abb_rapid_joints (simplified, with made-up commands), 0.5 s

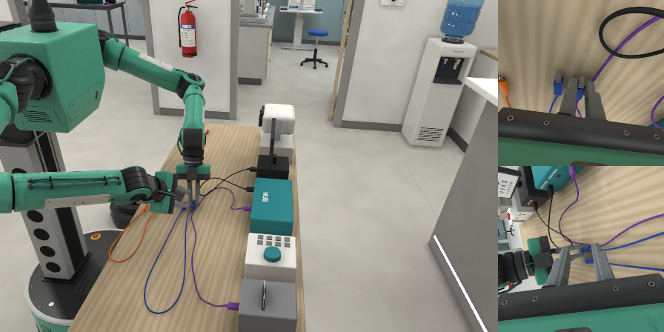R joints 60 76 -81 115 103 -28 31, 545 -287 946, 41 65 -64, -1 -70 -71, 31. L joints 68 7 -92 84 -110 63 -7, 538 -153 846, 4 -34 -94, 100 7 2, 12. Torso joints 685. Base. Camera 775 -1107 1573, -5 85 -52, 100 8 4
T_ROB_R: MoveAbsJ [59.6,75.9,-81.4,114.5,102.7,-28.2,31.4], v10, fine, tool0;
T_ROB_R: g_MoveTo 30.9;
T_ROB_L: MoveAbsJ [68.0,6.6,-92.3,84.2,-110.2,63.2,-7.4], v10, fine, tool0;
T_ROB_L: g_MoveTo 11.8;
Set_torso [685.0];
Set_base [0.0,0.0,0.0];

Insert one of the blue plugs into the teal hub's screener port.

T_ROB_R: MoveAbsJ [60.2,73.5,-82.3,115.5,96.2,-27.5,38.5], v50, fine, tool0;
T_ROB_R: g_MoveTo 30.8;
T_ROB_L: MoveAbsJ [72.1,8.6,-92.8,86.7,-107.2,59.2,-36.8], v80, fine, tool0;
T_ROB_L: g_MoveTo 0.0;
Set_base [0.2,-0.1,0.0];
